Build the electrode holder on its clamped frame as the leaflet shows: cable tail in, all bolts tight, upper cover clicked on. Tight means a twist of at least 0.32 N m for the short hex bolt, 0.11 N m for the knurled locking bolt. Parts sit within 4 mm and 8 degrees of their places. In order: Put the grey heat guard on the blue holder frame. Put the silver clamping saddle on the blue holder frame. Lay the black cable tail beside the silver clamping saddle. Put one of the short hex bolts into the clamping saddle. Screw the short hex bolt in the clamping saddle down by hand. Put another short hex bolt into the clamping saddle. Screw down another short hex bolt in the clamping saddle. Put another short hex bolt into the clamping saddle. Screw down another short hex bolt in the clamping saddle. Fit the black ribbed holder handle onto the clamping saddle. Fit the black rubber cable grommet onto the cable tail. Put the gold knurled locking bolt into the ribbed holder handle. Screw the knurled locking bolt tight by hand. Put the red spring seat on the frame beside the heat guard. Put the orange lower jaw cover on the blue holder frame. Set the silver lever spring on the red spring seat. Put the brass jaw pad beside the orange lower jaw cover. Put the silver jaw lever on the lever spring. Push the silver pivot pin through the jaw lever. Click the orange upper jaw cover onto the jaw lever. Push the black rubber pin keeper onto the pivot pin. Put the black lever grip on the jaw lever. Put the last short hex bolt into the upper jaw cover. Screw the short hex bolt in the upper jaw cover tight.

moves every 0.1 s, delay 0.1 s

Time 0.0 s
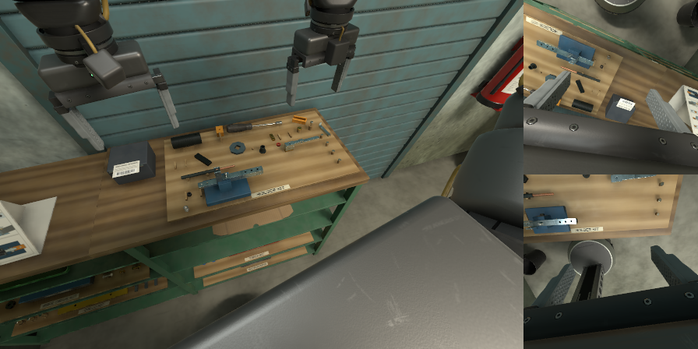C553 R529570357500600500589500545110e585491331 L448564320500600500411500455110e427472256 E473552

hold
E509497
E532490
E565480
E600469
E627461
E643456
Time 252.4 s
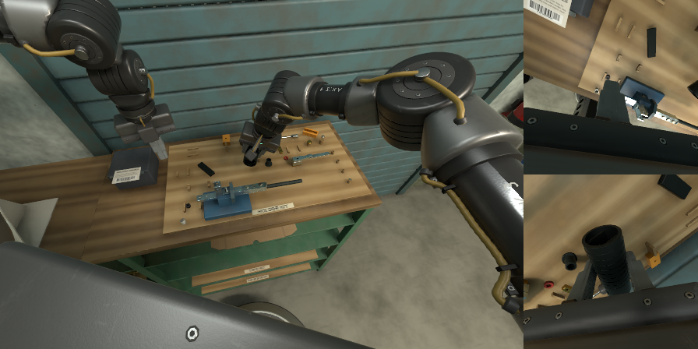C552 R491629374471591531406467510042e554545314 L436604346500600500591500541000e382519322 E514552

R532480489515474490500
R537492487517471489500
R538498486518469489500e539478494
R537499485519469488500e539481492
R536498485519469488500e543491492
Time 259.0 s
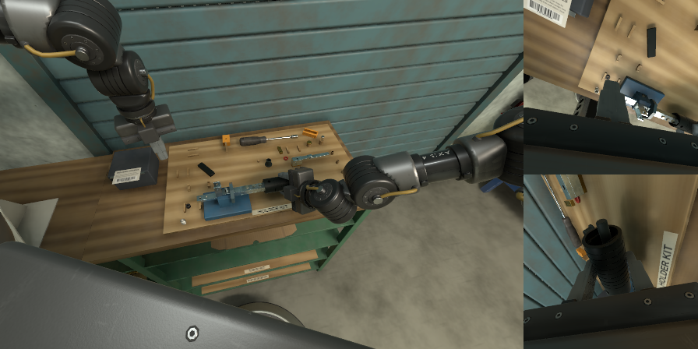C552 R515633345460563567513576436042e602557307 L436605346500600500591500541000e382519322 E514552

hold
R500500500
hold
R498500499
R492500498
R483500496
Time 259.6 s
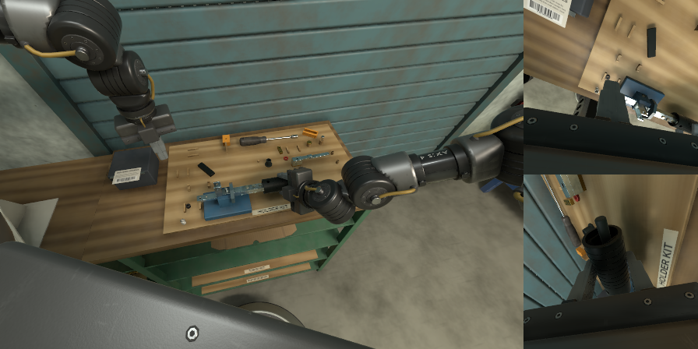C552 R513633344460563567513576436042e600557308 L436605346500600500591500541000e382519322 E514552

R475499495
R472499494
R471500494
R471500493
R475500494
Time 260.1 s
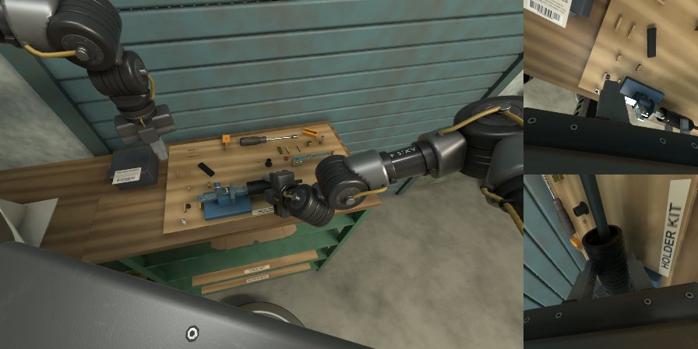C552 R500633342460563567513576436042e586558312 L436605346500600500591500541000e382519322 E514552

R480500495
R488500497
hold
hold
hold
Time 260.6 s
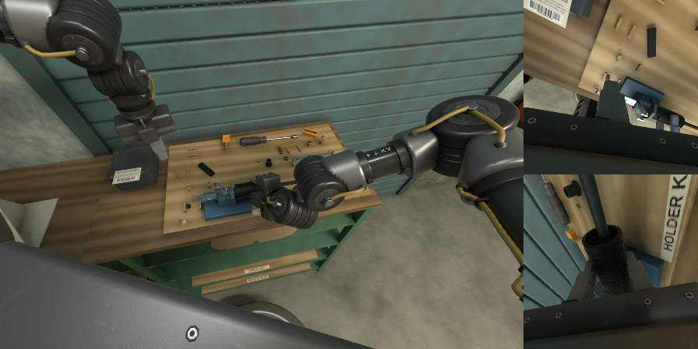C552 R494633340460563567513576436042e580559314 L436605346500600500591500541000e383519322 E514552

hold
hold
R499500500
R498500499
R497500499
R497500499
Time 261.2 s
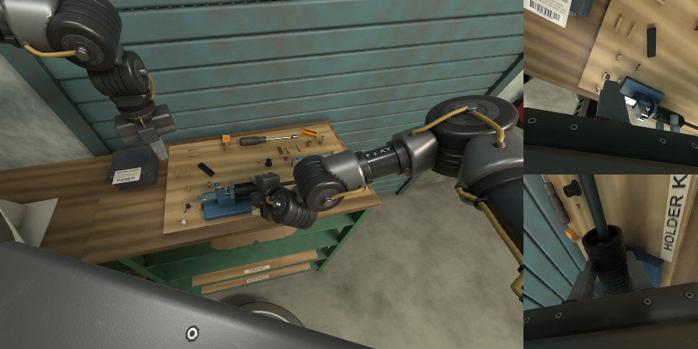C552 R494633340460563567513576436042e579559314 L436605346500600500591500541000e382519322 E514552

R497500499
R497500499
hold
R500500500
hold
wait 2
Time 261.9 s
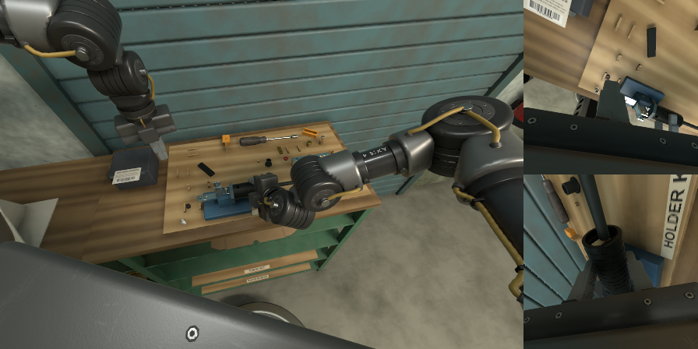C552 R493633340460563567513576436042e578559314 L436605346500600500591500541000e382519322 E514552

hold
hold
R500500500500500500510
R500500500500500500507
hold
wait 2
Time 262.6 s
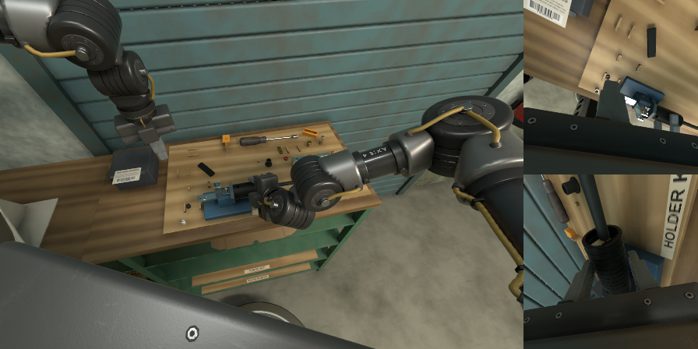C552 R493633340460563567513576436049e578559314 L436605346500600500591500541000e382519322 E514552

hold
R505493492
R509484486
R510469485
R509461488497502502500
R514468488489510509500
